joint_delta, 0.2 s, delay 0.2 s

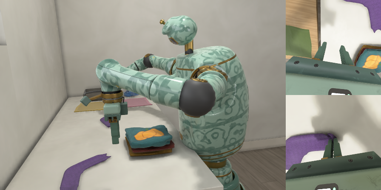R joints 127 67 -143 78 -95 75 -172, 492 -542 823, -1 -1 -100, -44 -90 2, 4. L joints 112 69 -87 116 -125 123 2, 446 332 982, 0 1 -100, -4 -100 -1, 41. Torso joints 238. Base. Camera 400 1085 1282, -6 -97 -22, -99 8 -6

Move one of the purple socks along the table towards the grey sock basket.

R497498502499500500501502 B500500500
